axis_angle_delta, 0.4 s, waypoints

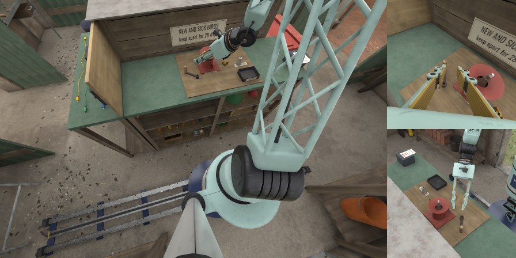R 747 -34 143, 56 45 -70, 63 -78 0, 38. Camera 38 194 703, 40 -11 -91, -26 -97 0

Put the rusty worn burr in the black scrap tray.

position: 2.4 -6.6 6.1; rotation: -0.04 0.05 -1.00 7.2; gripper: 3.9
